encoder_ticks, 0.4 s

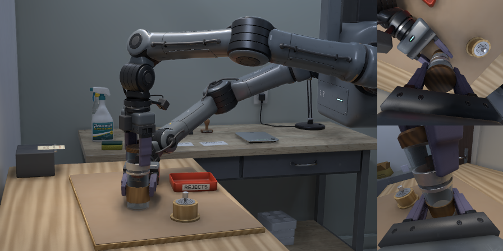R joints 66 20 -95 61 -2 37 -116, 623 86 1112, 13 97 -18, 99 -14 0, 60. L joints 104 2 -113 50 -82 25 164, 622 81 1193, 0 0 -100, -47 88 0, 60. Torso joints 585. Base. Camera 660 1487 1544, -12 -98 -19, -99 12 1
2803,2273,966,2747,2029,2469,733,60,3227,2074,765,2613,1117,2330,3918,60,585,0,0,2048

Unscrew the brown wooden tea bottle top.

2802,2273,967,2745,2029,2470,734,50,3227,2073,764,2613,1117,2331,3919,72,585,0,0,2048
